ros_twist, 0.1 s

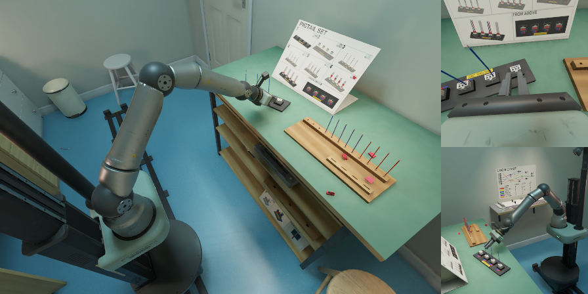R 799 169 62, 82 6 -57, 7 -100 0, 12. Base. Camera 224 -435 697, 26 58 -77, 87 -49 -8

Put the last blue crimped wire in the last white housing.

twist: {linear: {x: 0.030, y: -0.221, z: -0.006}, angular: {x: 0.00, y: -0.01, z: -0.04}}
gripper: {position: 0.012}
cmd_vel: {linear: {x: 0.000, y: 0.000}, angular: {z: 0.00}}
